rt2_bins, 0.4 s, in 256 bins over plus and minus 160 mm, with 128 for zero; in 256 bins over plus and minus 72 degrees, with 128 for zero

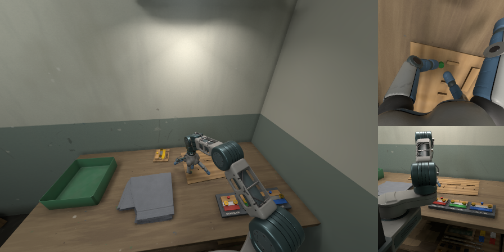R 622 65 44, 0 0 -100, 89 -46 0, 22, tips 0 -20 157, 124 0 138, 0 21 157, -124 0 138. Base. Camera 29 152 770, 85 -10 -52, -12 -99 0

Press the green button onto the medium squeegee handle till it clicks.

0 128 128 121 128 128 128 220 128 128 128 128 128 128 128 128 128 128 128 128 128 128 128
